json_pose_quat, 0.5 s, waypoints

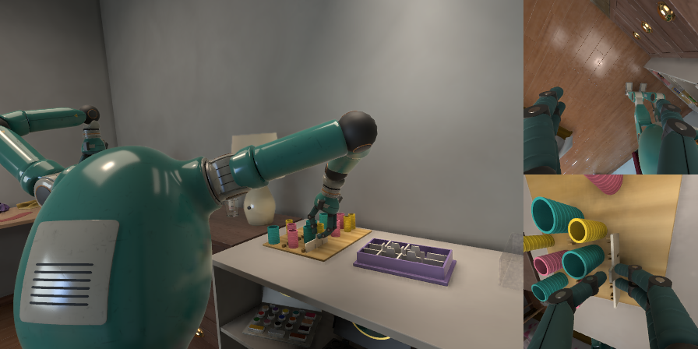R 392 -448 61, 20 28 -94, -52 -78 -34, 11, tips 0 -15 146, 12 13 147, -12 14 146. L 376 379 300, 0 0 -100, 0 -100 0, 126, tips 0 75 145, 12 -74 147, -12 -74 147. Base. Camera -668 -456 404, 98 18 -12, 17 -98 -7
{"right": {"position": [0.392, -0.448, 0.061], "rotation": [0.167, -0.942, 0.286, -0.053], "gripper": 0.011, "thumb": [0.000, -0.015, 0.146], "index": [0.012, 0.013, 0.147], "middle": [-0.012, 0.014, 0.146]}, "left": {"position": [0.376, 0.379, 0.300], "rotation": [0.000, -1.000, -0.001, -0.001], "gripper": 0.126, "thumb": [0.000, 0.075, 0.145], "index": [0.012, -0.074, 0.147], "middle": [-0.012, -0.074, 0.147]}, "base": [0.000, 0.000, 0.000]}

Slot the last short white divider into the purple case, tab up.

{"right": {"position": [0.392, -0.448, 0.053], "rotation": [0.167, -0.942, 0.286, -0.054], "gripper": 0.000, "thumb": [0.000, -0.006, 0.144], "index": [0.012, 0.007, 0.146], "middle": [-0.012, 0.008, 0.146]}}
